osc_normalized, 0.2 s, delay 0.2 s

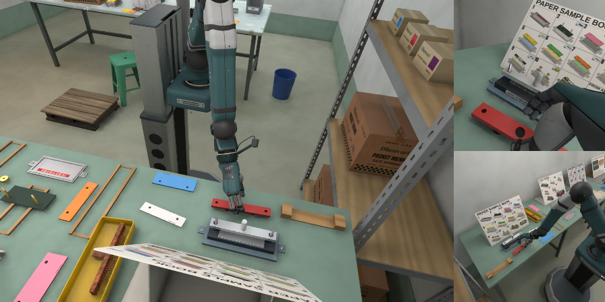R 329 -434 50, 35 2 -94, 6 -100 0, 44, tips 15 17 124, 24 76 126, 7 77 125. Base. Camera 352 -946 740, -12 72 -68, 97 22 7

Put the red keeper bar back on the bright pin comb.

[-0.005, 0.004, -0.054, 0.000, 0.000, 0.000, 0.09, 0.000, 0.000, 0.000, 0.000, 0.000, 0.000, 0.000, 0.000, 0.000, 0.000, 0.000, 0.000]
